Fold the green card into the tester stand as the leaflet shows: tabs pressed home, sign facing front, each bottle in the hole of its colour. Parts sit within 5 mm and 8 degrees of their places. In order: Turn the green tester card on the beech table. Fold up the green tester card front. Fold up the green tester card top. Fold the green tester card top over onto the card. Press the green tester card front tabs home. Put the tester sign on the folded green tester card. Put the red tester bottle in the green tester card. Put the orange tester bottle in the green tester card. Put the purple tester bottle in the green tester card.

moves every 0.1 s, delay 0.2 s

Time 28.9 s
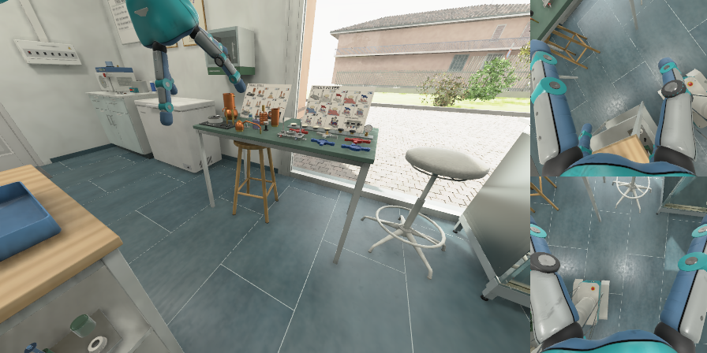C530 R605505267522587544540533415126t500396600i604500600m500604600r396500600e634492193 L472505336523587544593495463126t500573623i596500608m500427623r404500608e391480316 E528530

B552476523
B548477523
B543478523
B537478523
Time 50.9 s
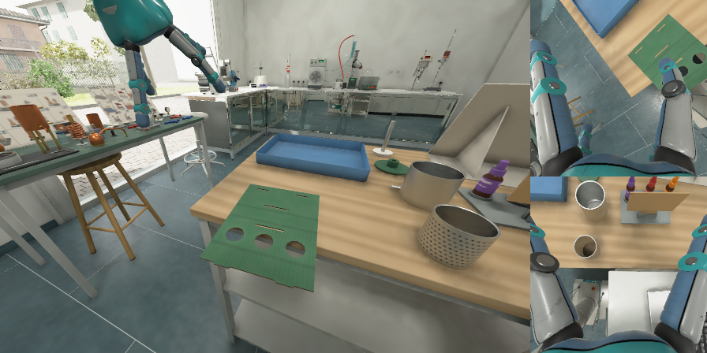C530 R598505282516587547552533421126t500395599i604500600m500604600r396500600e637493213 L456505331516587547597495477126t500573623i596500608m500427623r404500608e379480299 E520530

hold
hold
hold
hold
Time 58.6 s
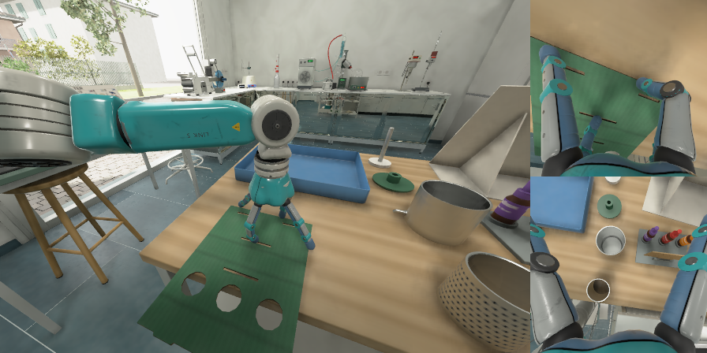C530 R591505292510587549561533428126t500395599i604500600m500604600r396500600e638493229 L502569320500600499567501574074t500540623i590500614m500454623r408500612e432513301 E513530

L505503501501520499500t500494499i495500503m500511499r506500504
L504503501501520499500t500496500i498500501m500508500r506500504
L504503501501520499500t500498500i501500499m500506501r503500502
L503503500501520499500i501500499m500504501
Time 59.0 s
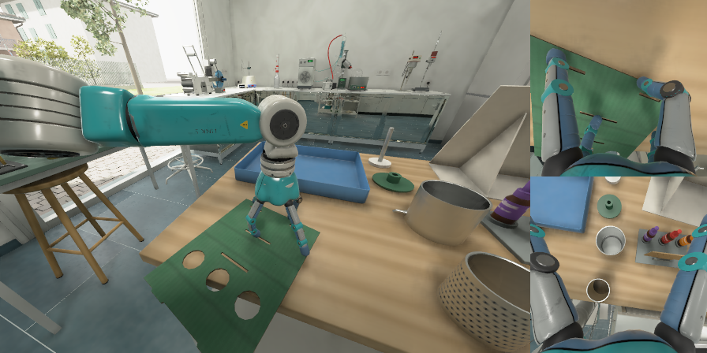C530 R591505292510587549561533428126t500395599i604500600m500604600r396500600e638493229 L505569321500600500587500550074t500541623i584500618m500454622r415500617e435510303 E513530

L502503499501520499500t500499500r498500499
L501503499500520499500i502500498m500503501r496500497
L501503500500519499500t500499500i504500497r495500496
L500503500500519499500t500499500i505500496m500502501r495500496
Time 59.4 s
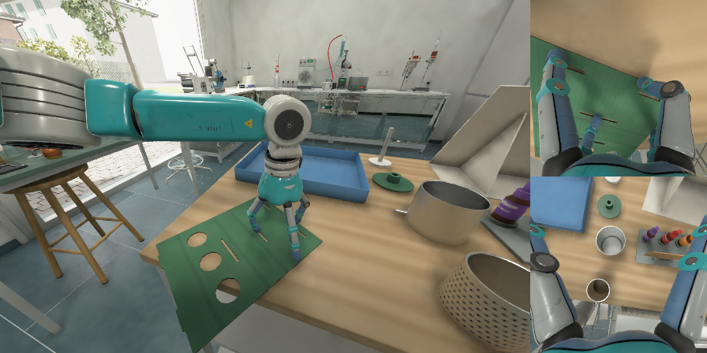C530 R591505292510587549561533428126t500395599i604500600m500604600r396500600e638493229 L506568321500600500597500524075t500542623i585500617m500454623r414500617e436508304 E513530

L499503499500520499500i505500497r495500496
L498503500501520499500t500499500i504500497r496500497
L497503500501520499500i503500498
L497503500500519499500t500499500r498500498e496502499
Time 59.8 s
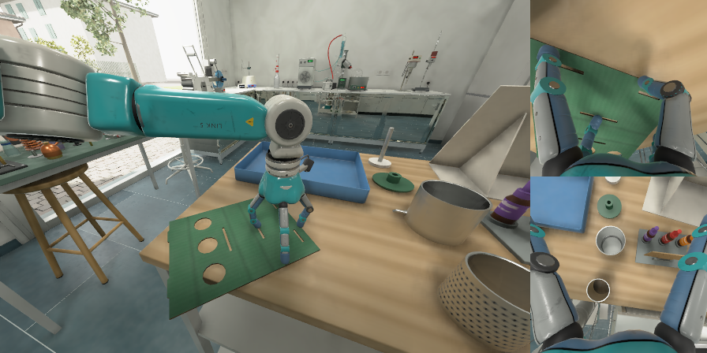C530 R591505292510587549561533428126t500395599i604500600m500604600r396500600e638493229 L506568321500600500600500501075t500543623i591500613m500454623r409500613e437506304 E513530

L498503499500513499500r498500499
L498503499i501500499m500501501
L498498500r499500499
L499491500m500501500
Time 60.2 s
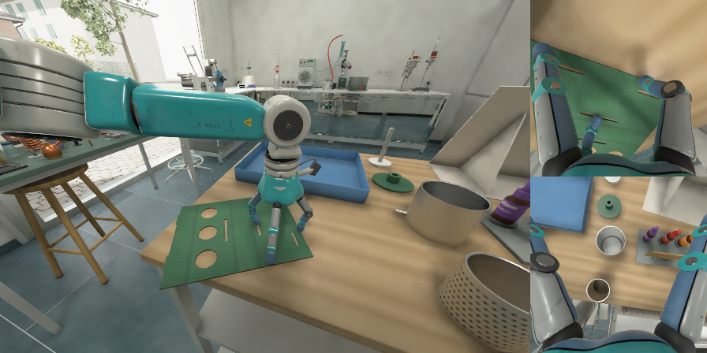C530 R591505292510587549561533428126t500395599i604500600m500604600r396500600e638493229 L506569321500600501598500480076t500544623i594500611m500454623r406500610e436506304 E513530

L499481500t500499500
L499475500t500504500i502500498m500499500r497500498
L500483499
L500493499
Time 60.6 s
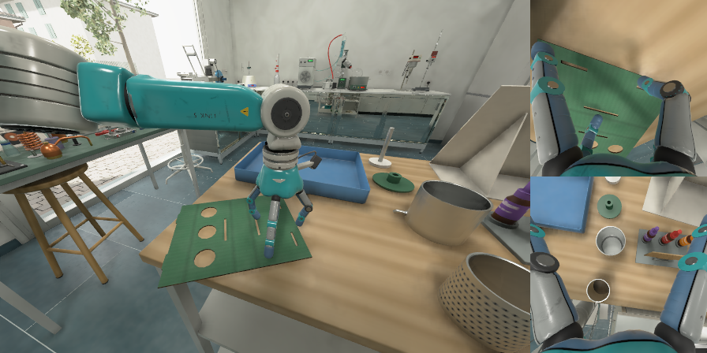C530 R591505292510587549561533428126t500395599i604500600m500604600r396500600e638493229 L505562321501600500598499479075t500543623i594500610m500455623r405500610e434503306 E513530

Li501500499
hold
L499499500500499500500t500504500m500496500
L495502501500492501500t500512500m500487500
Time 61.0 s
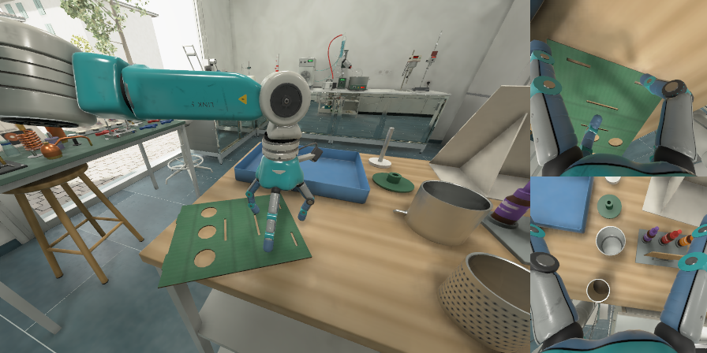C530 R591505292510587549561533428126t500395599i604500600m500604600r396500600e638493229 L505561320501600500598499479079t500546623i596500609m500454623r404500608e434502306 E513530

L490505503500485501500t500516500m500484500
L488507504500482500500
L488507504500482500500
L489508503499483500500
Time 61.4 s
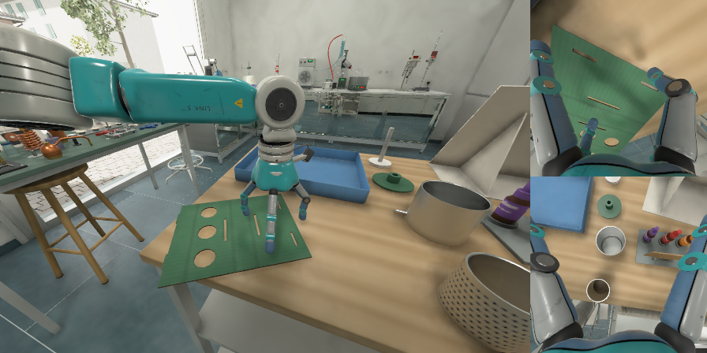C530 R591505292510587549561533428126t500395599i604500600m500604600r396500600e638493229 L502563322500600500600500497109t500561624i596500608m500440624r404500608e432504305 E513530

L490508502499485500500
L492509501500490501500
L496509501501494501500
L499506500
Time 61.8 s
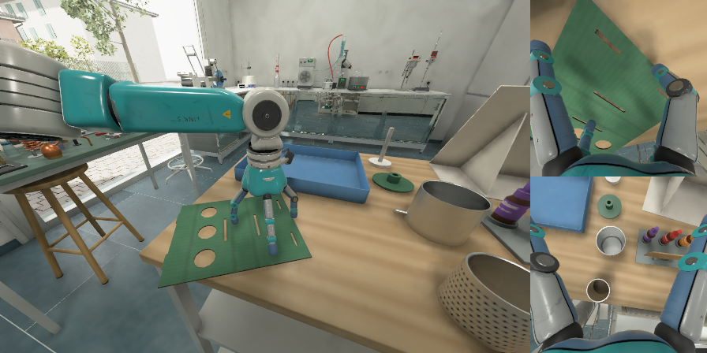C530 R591505292510587549561533428126t500395599i604500600m500604600r396500600e638493229 L498567323500600499598500518112t500563623i596500608m500438623r404500608e429506304 E513530

hold
hold
hold
hold
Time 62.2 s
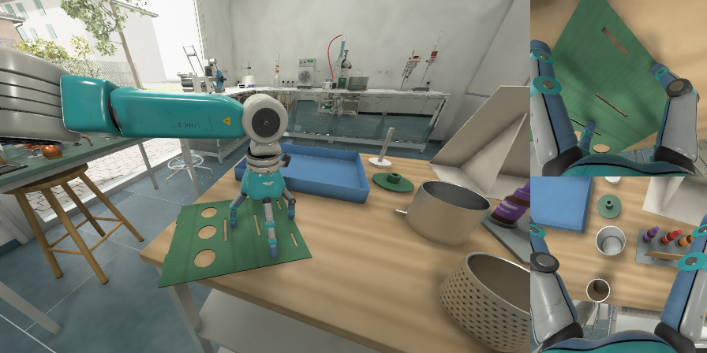C530 R591505292510587549561533428126t500395599i604500600m500604600r396500600e638493229 L497568323499600500598501521113t500563623i596500608m500437623r404500608e429507304 E513530

hold
hold
L499502498t500499499
L499503498
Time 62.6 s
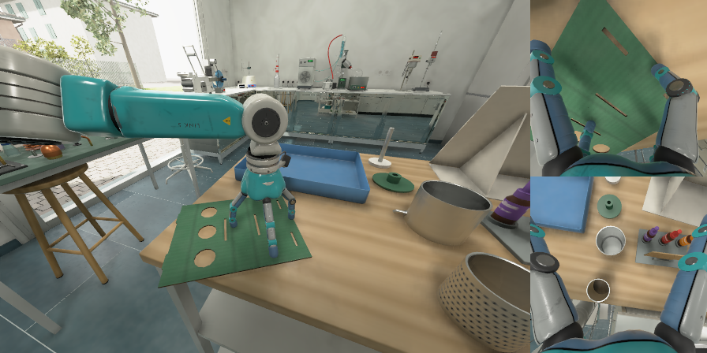C530 R591505292510587549561533428126t500395599i604500600m500604600r396500600e638493229 L497568323499600500598501521113t500563623i596500608m500437623r404500608e429507304 E513530

L499505498
L499499499
hold
Lt500500501
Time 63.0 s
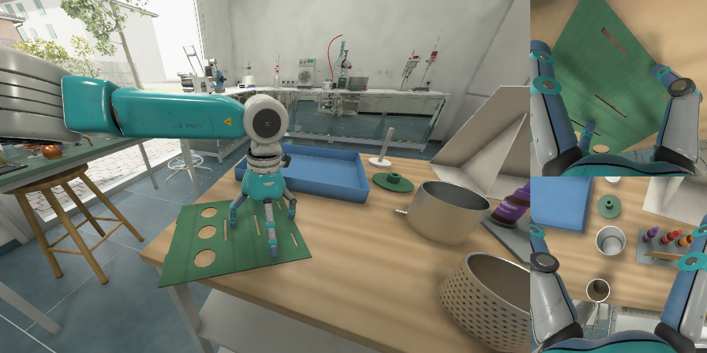C530 R591505292510587549561533428126t500395599i604500600m500604600r396500600e638493229 L498569324499600500598501521113t500563622i596500608m500436623r404500608e429507304 E513530

hold
hold
L500499499
L500500499
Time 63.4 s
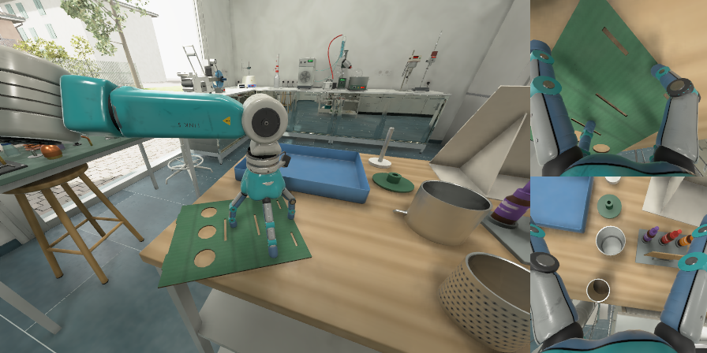C530 R591505292510587549561533428126t500395599i604500600m500604600r396500600e638493229 L497568323499600500598501521112t500563623i596500608m500437623r404500608e429507304 E513530

L500503499
L501505498500503500500t500501500
L504505496499509500500
L506504494499514500500m500502500
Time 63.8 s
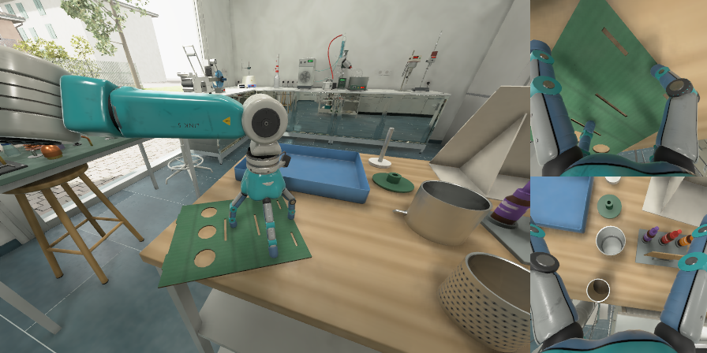C530 R591505292510587549561533428126t500395599i604500600m500604600r396500600e638493229 L498569323500600500598500520113t500562623i596500608m500436623r404500608e429507304 E513530

L507504494500516500500m500504501
L507503494500517499500m500506501
L506503494500518499500m500506502
L506503494500518499500t500499500m500507502
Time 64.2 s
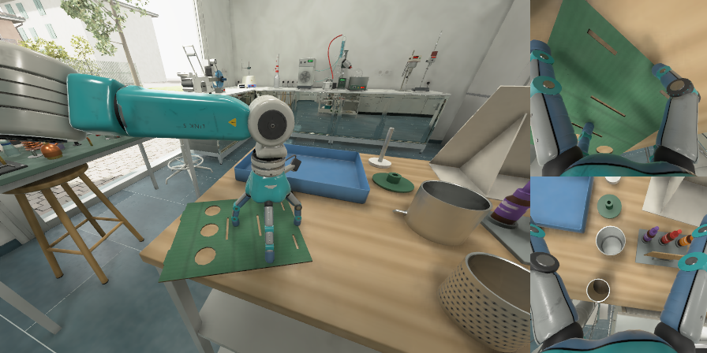C530 R591505292510587549561533428126t500395599i604500600m500604600r396500600e638493229 L500569321499600500600501499117t500564623i596500608m500433622r404500608e431506304 E513530

L507503493500517499500m500509502
L506503494500515499500t500499501m500510503
L503503496500509500500t500495501i498500502m500515503r502500502
Lt500491502i495500504m500518504r505500504
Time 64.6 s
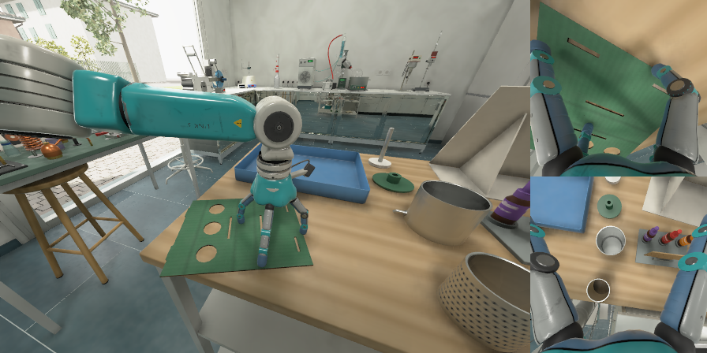C530 R591505292510587549561533428126t500395599i604500600m500604600r396500600e638493229 L503569319500600500598501478118t500563623i596500608m500432621r404500608e433505305 E513530

Li495500504r505500505
Li495500504m500516503r505500504
L499503499499501499500i495500504r505500504
Lt500494501i495500504m500514502r506500504
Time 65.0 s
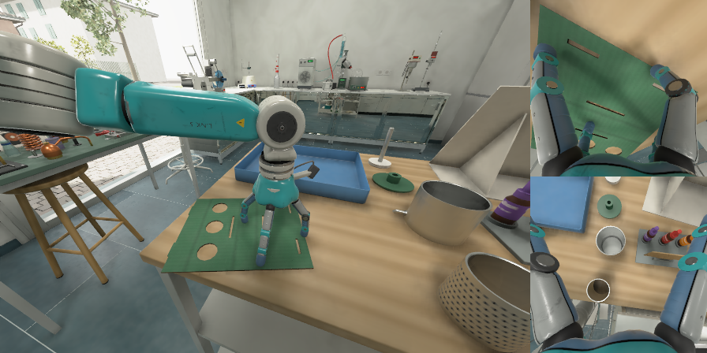C530 R591505292510587549561533428126t500395599i604500600m500604600r396500600e638493229 L503569319499600501596501474113t500562624i591500612m500436623r408500613e434505305 E513530

Li494500504m500513502
L500502498t500496501i494500504m500510502
L500496499t500497500m500508501r497500498
L497492499500500499500t500498500i499500501m500506501r494500496
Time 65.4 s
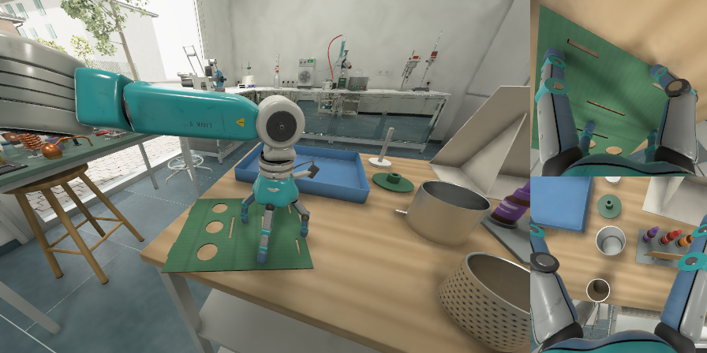C530 R591505292510587549561533428126t500395599i604500600m500604600r396500600e638493229 L503569319499600500596501474112t500562624i586500616m500436623r417500619e434505305 E513530

L490491501500496499500t500503499i512500491m500497500r486500489
L483493502500492499500i511500492
L481496503499491498500i509500493r492500493
L489497502i505500496r494500495
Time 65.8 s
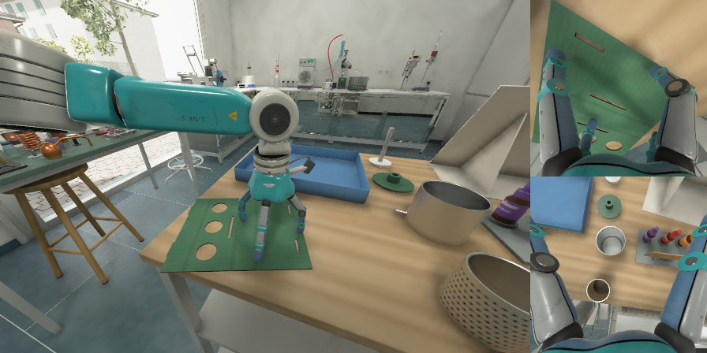C530 R591505292510587549561533428126t500395599i604500600m500604600r396500600e638493229 L499566319500600500598500479110t500562623i591500613m500439624r408500613e429504305 E513530

L497498500500498500500r497500497
Lr497500497
hold
Lr497500497
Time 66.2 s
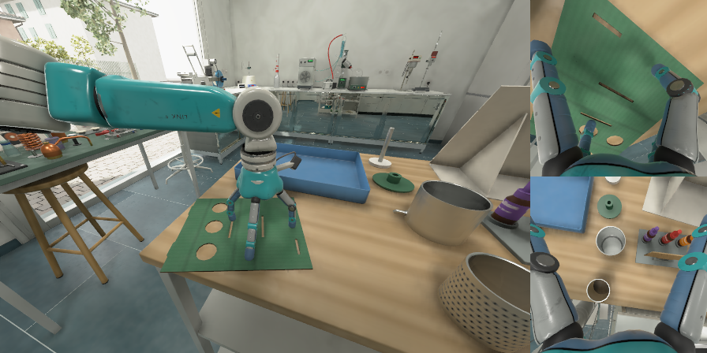C530 R591505292510587549561533428126t500395599i604500600m500604600r396500600e638493229 L496566320501600500599499484112t500563623i596500609m500438624r406500610e426504305 E513530

L494498500500498500500
L485498502500493499500
L479499503500490499500
L480500503500491499500
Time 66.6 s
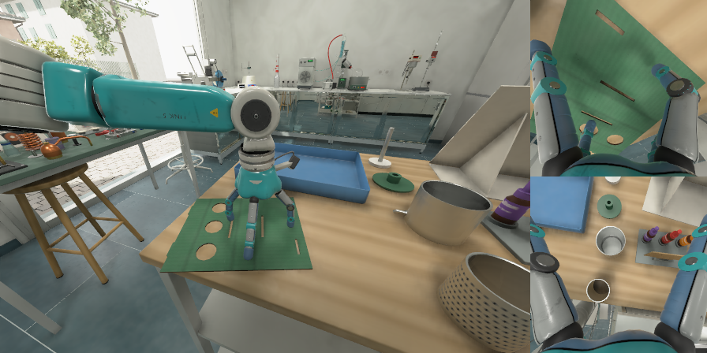C530 R591505292510587549561533428126t500395599i604500600m500604600r396500600e637493229 L495565320501600500599499487112t500563623i596500609m500438624r407500611e425504305 E513530

L486502502500494499500
L494504500
L499505500500499500500
L500505499
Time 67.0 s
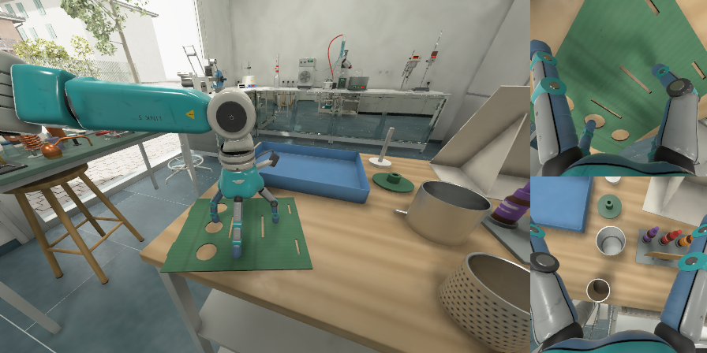C530 R591505292510587549561533428126t500395599i604500600m500604600r396500600e638493229 L488566322503600500600497498112t500563623i596500609m500438624r407500611e417504304 E513530

L500505499
L500504499
L500504499
hold
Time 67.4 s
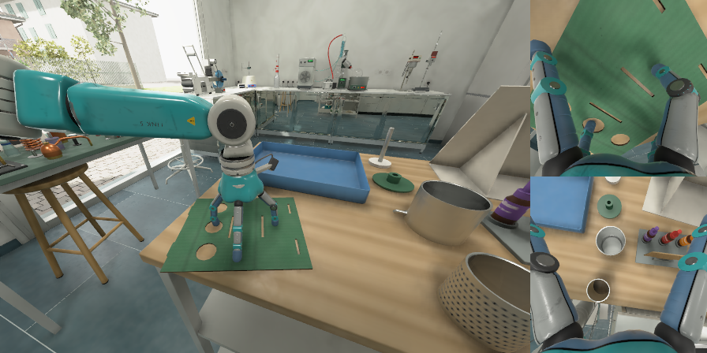C530 R591505292510587549561533428126t500395599i604500600m500604600r396500600e638493229 L488569322503600500600497499113t500563623i596500609m500437623r407500611e417505304 E513530

hold
hold
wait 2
L500502500500505499500
L502502500500510499500t500499500
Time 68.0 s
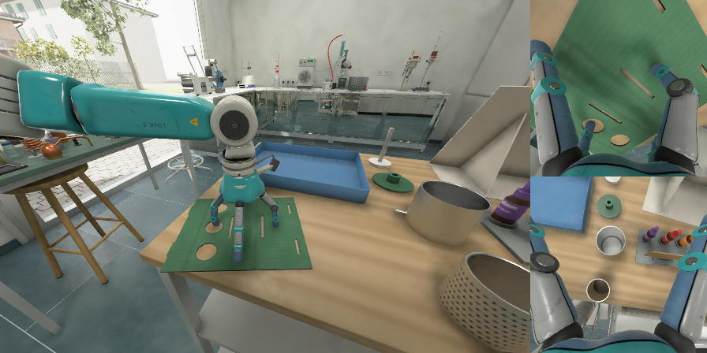C530 R591505292510587549561533428126t500395599i604500600m500604600r396500600e638493229 L488569322502600500600498499113t500563623i596500609m500436623r407500611e418505304 E513530

L504502499499512499500
L505502499499512499500m500503501
L505502499500512499500m500505501
L504502500500512499500
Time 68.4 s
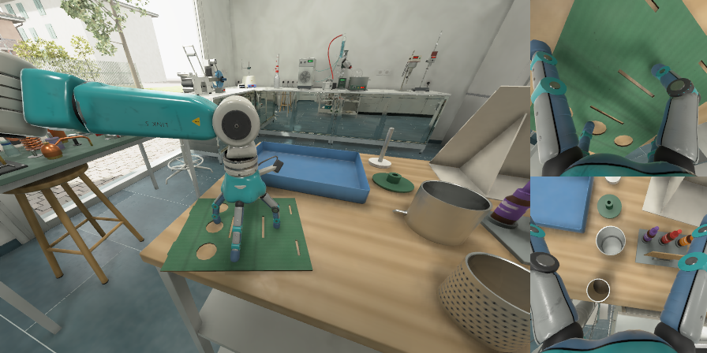C530 R591505292510587549561533428126t500395599i604500600m500604600r396500600e638493229 L489569322502600499599498486116t500563623i596500609m500434622r407500611e419505304 E513530

L504501500500512499500m500507502
L504501500500511499500m500507502
L503501499500508499500m500508502
hold
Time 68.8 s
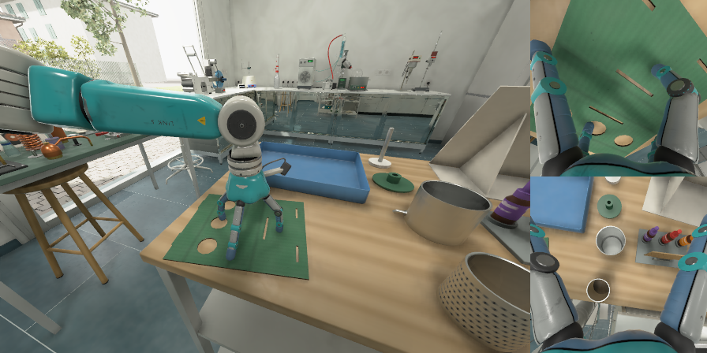C530 R591505292510587549561533428126t500395599i604500600m500604600r396500600e638493229 L491569322502600499596498472116t500563623i596500609m500434622r407500611e421504305 E513530

Lm500509502
Lt500499501
Lm500510502
Lm500510502
L501502499m500510502
Lm500510502
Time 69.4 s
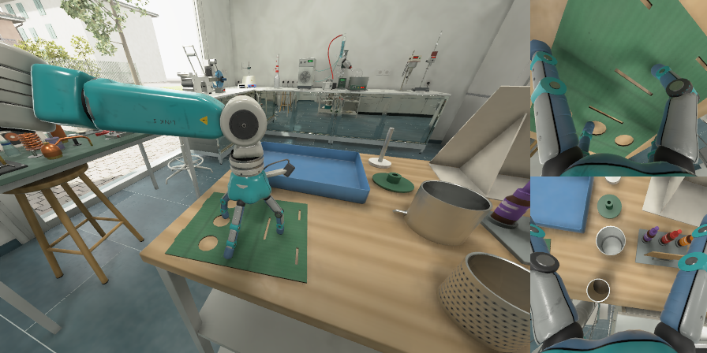C530 R591505292510587549561533428126t500395599i604500600m500604600r396500600e638493229 L491569322502600500594498466114t500563624i596500609m500435623r407500611e421503305 E513530

R497501502500502501500 L501501499t500502500m500508503
R484515514497512505500e493496521 L500496499t500503500
R470529526494523509500e484493540 L499491500m500507503
R463536526494528510500e478494545 L495485502499499499500m500501501
R460537518494529510500e476498541 L488482502499498498500t500495500m500500499r497500497
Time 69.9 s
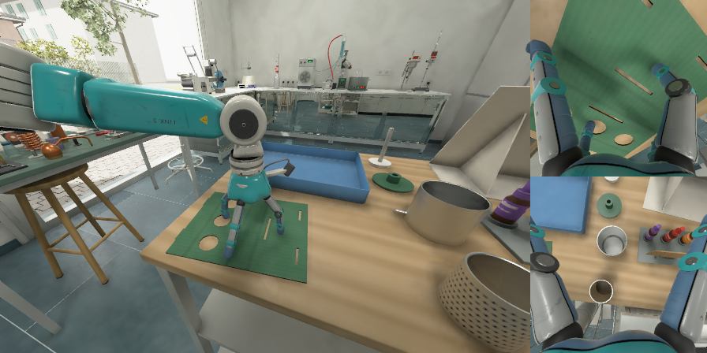C530 R586510296512589545550534420126t500395599i604500600m500604600r396500600e634491238 L491568322502600499594498465112t500565624i596500609m500440625r407500611e421503306 E513530

R460536507494530509500e474499537 L475484504499497496500t500487500m500506498
R460535502495530508500e473501533 L461490507499495495500t500487499
R460534504495530507500e471499532 L450497510498493493500t500490500m500508499
R460533507495531506500e467499532 L447501510497493493500t500494500m500510500
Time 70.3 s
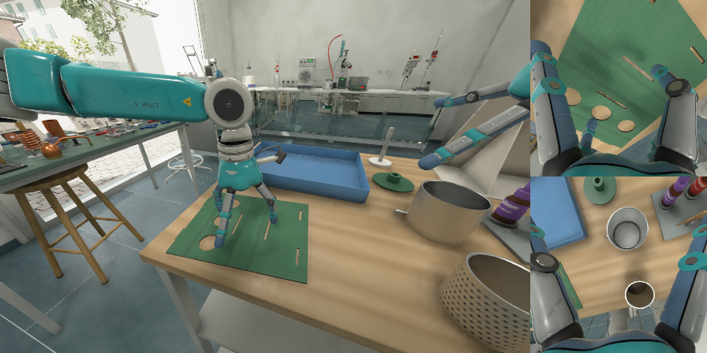C530 R571525303515594531512530405126t500395599i604500600m500604600r396500600e625491251 L486562323505600498595494468104t500560624i596500609m500443624r407500611e413500305 E513530

R461532510495531505500e461506530 L456505509498494494500t500495500m500511498
R461532512495531504500e458510527 L469509506499496496500t500495500m500511495
R461532513496531502500e454514523 L484507502499498498500t500493499m500512491
R461530513496531501500 L495502501t500493497m500511490
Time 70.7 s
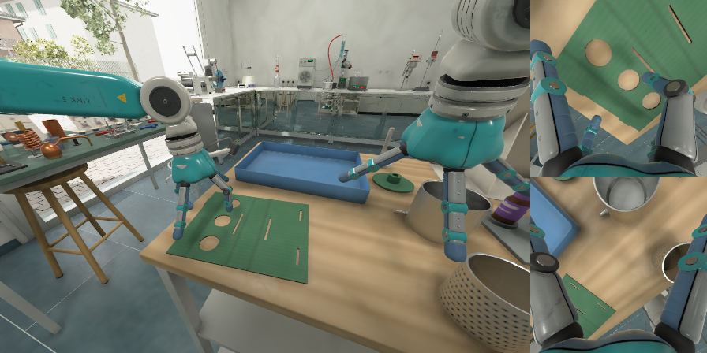C530 R555540305518597517466522409126t500395599i604500600m500604600r396500600e610491265 L465563327515599497596484478081t500549623i596500609m500455623r407500611e393498298 E513530

R464530511496528500500 Lt500492494m500505495
R469529509497524500500 Lt500490492m500503496
R479528507499517500500
R488525503500509500500 Lt500497496
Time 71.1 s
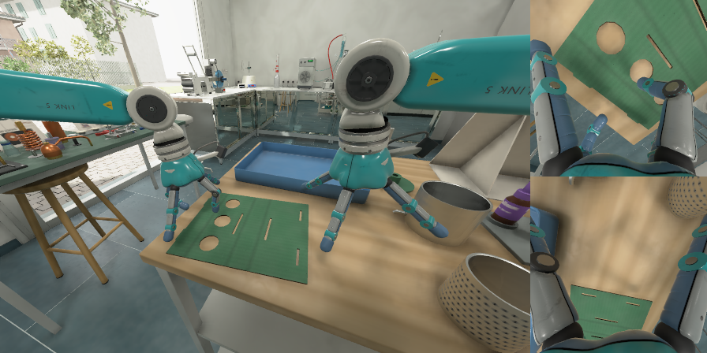C530 R536556311521598499425515435126t500395599i604500600m500604600r396500600e585501274 L461565328517598496596482479057t500538619i596500609m500468613r407500611e390499296 E513530

R495515501500504500500 Lt500499498
Lt500498497
R500499499 Lt500498499m500502499r497500497
Lt500497501i499500501m500507498r498500498
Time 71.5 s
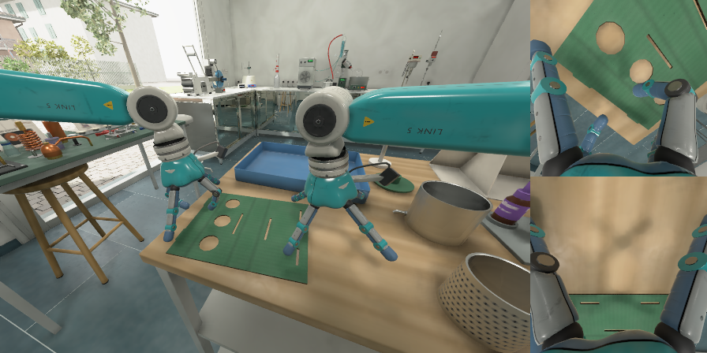C530 R532565313520598495418515445126t500395599i604500600m500604600r396500600e580504273 L461565328517598496596482479050t500533614i596500609m500469611r407500611e390499296 E513530

Lt500499499i500500499m500500501r497500497
Lm500498501r498500498
Lr498500498
Li502500498
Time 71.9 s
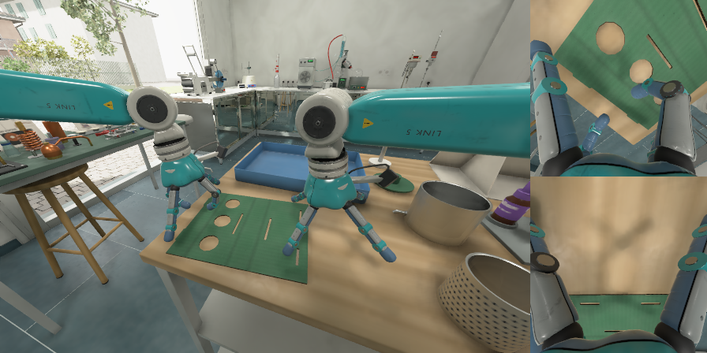C530 R532565313520598496418515445126t500395599i604500600m500604600r396500600e580504273 L461565328517598496596482479045t500530612i595500610m500472611r408500612e390499296 E513530

Li502500498r498500498
Li502500498
hold
Li502500498
Li502500498
Li502500498
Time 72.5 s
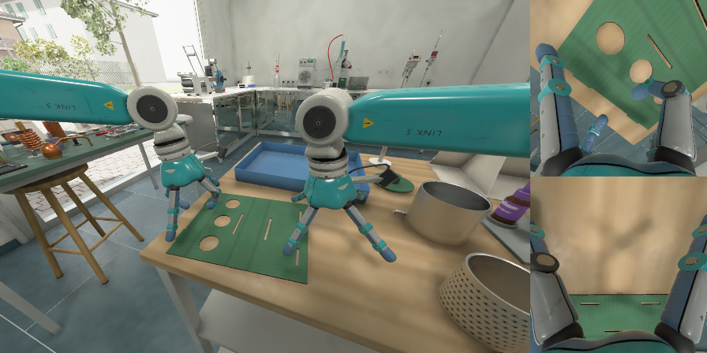C530 R532565313520598496418515445126t500395599i604500600m500604600r396500600e580504273 L461565328517598496596482479047t500530611i592500613m500470611r410500614e390499296 E513530

Li502500498
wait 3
R500498499
R500497499
hold
hold
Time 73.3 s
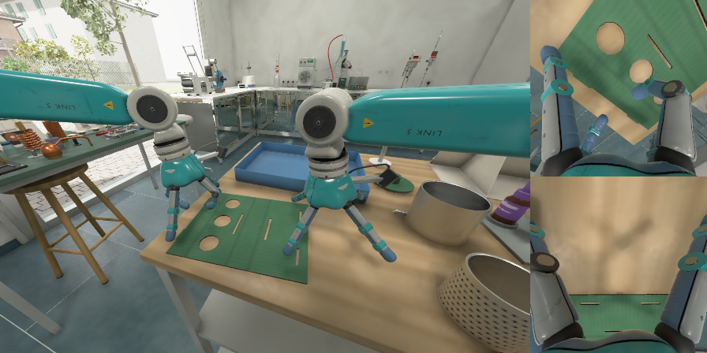C530 R532565313520598496418515445126t500395599i604500600m500604600r396500600e580504273 L461565328517598496596482479047t500530611i590500614m500470611r410500614e390499296 E513530

hold
R500500498
R502501497
R503502497
R503503497500501500500
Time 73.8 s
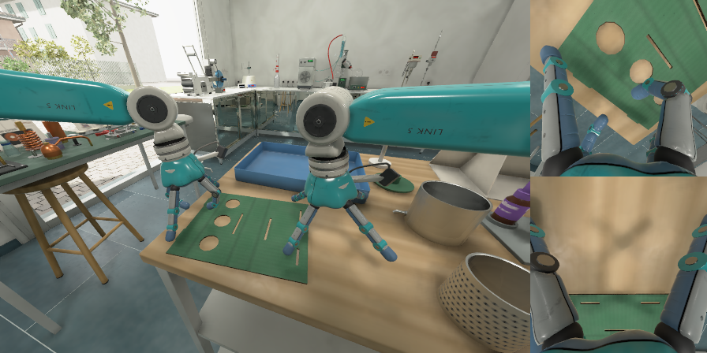C530 R532565312520598496418515445126t500395599i604500600m500604600r396500600e580504273 L461565328517598496596482479047t500530611i590500614m500470611r410500614e390499296 E513530

R502503497
R502503497
R501503498
R500503498
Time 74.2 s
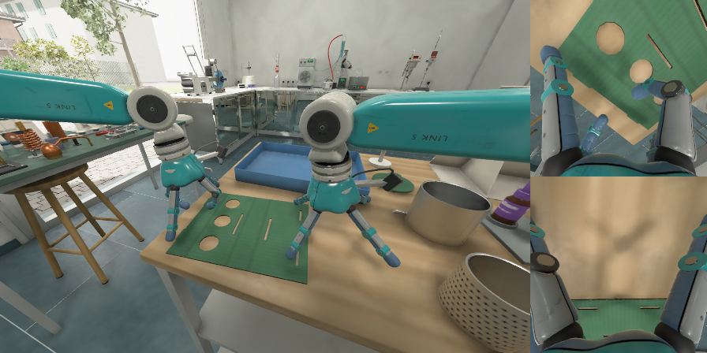C530 R533566312520598495417515446126t500395599i604500600m500604600r396500600e581505273 L461565328517598496596482479047t500530611i590500614m500470611r410500614e390499296 E513530

R500503499
R500503499
R500503499
R500503499
